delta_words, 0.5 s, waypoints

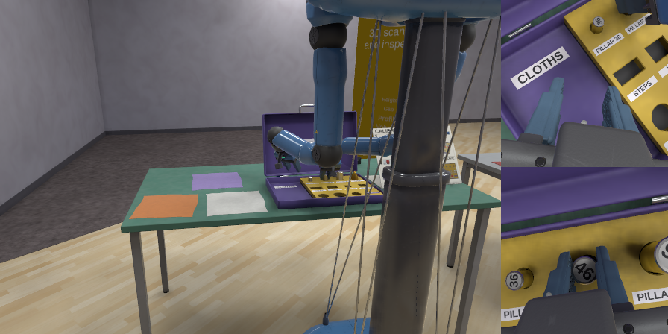R 359 544 1648, -8 82 57, 99 0 14, 25. L 189 463 1531, 39 76 51, 80 0 -60, 43. Base. Camera 594, 0 29 96, 100 1 0

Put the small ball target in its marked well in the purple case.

R up 5 near 3 tipaway 0 open 13 L near 1 tipaway 0 close 1 B500500500
